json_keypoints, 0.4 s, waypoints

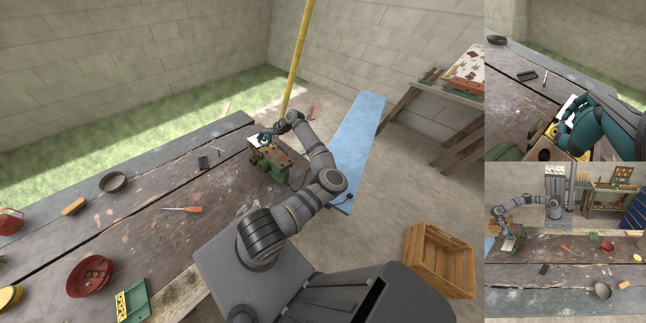R 394 -328 960, -10 42 -90, 99 -1 -12, 2, tips 14 27 90, 16 47 92, 6 37 57. Base. Head -38 52. Camera -1 110 1559, 49 -39 -78, -62 -78 0
{"arm": {"points": [406.1, -378.3, 1068.0, 382.7, -328.0, 961.0, 404.6, -328.2, 958.4], "thumb": [14.0, 27.2, 90.4], "index": [16.0, 47.2, 92.1], "middle": [5.6, 36.5, 57.0]}, "base": [0.0, 0.0, 0.000], "head": [-0.669, 0.899]}

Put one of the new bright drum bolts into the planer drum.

{"arm": {"points": [403.5, -372.0, 1058.6, 381.4, -329.1, 948.3, 401.6, -329.3, 946.1], "thumb": [13.6, 30.1, 89.3], "index": [15.8, 44.1, 89.8], "middle": [5.6, 36.5, 57.1]}, "head": [-0.667, 0.899]}
